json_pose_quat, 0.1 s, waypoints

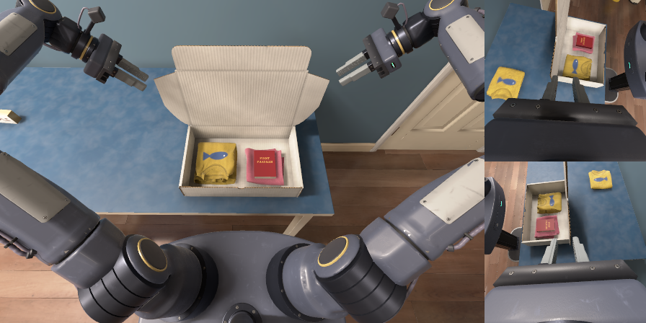R 551 -276 313, 0 69 -72, 100 -1 0, 30. L 533 271 311, 2 -67 -74, -100 -8 4, 29. Base. Head 0 60. Camera 40 0 738, 49 0 -87, 0 -100 0
{"right": {"position": [0.551, -0.276, 0.313], "rotation": [0.263, -0.658, -0.654, -0.264], "gripper": 0.030}, "left": {"position": [0.533, 0.271, 0.311], "rotation": [0.259, 0.690, -0.627, 0.251], "gripper": 0.029}, "base": [0.000, 0.000, 0.000], "head": [-0.001, 1.051]}

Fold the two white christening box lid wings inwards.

{"right": {"position": [0.563, -0.275, 0.313], "rotation": [0.267, -0.656, -0.653, -0.270]}, "left": {"position": [0.564, 0.284, 0.312], "rotation": [0.268, 0.655, -0.653, 0.270]}, "base": [0.000, -0.001, 0.000], "head": [-0.010, 1.049]}
